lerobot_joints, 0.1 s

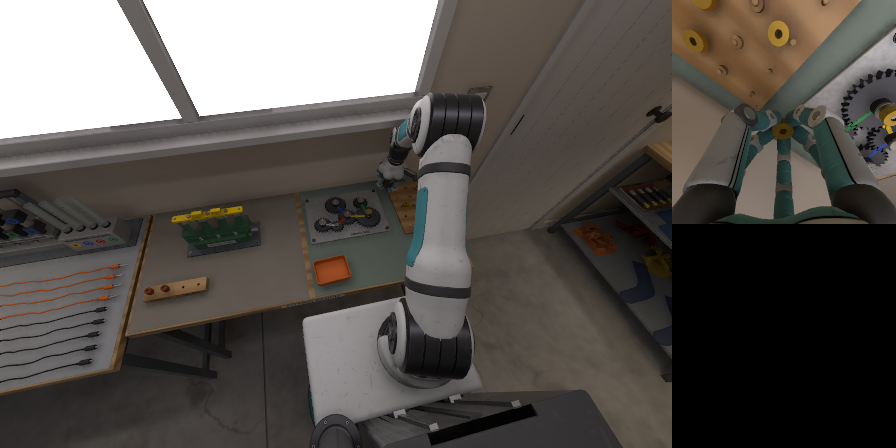R joints 17 49 86 3 37 -97, 671 -183 77, 13 -1 -99, 23 97 2, 20, tips 0 -19 146, 17 -6 146, 10 14 146, -11 15 146, -18 -6 146. Torso joints 772. Base. Head -12 56. Camera 13 171 854, 54 -12 -83, -21 -98 0
{"j1.pos": 17.5, "j2.pos": 49.2, "j3.pos": 86.3, "j4.pos": 3.2, "j5.pos": 37.3, "j6.pos": -96.7, "grip.pos": 13, "thumb_x.pos": 0.0, "thumb_y.pos": -18.7, "thumb_z.pos": 146.2, "index_x.pos": 16.6, "index_y.pos": -5.6, "index_z.pos": 145.7, "middle_x.pos": 10.1, "middle_y.pos": 13.7, "middle_z.pos": 145.9, "ring_x.pos": -10.6, "ring_y.pos": 14.5, "ring_z.pos": 146.2, "little_x.pos": -18.3, "little_y.pos": -5.8, "little_z.pos": 145.9, "t1.pos": 772.1, "forward.pos": 0.0, "left.pos": 0.0, "turn_left.pos": 0.0, "pan.pos": -11.9, "tilt.pos": 56.0}

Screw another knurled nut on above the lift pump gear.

{"j1.pos": 14.3, "j2.pos": 47.8, "j3.pos": 88.7, "j4.pos": 2.8, "j5.pos": 37.8, "j6.pos": -117.3, "grip.pos": 3, "thumb_x.pos": 0.0, "thumb_y.pos": -5.8, "thumb_z.pos": 139.3, "index_x.pos": 0.6, "index_y.pos": -0.6, "index_z.pos": 135.9, "middle_x.pos": 0.1, "middle_y.pos": 0.7, "middle_z.pos": 136.9, "ring_x.pos": 0.3, "ring_y.pos": -0.4, "ring_z.pos": 135.4, "little_x.pos": -1.6, "little_y.pos": -0.9, "little_z.pos": 136.2, "t1.pos": 772.1, "forward.pos": 0.0, "left.pos": 0.0, "turn_left.pos": 0.0, "pan.pos": -12.1, "tilt.pos": 56.1}
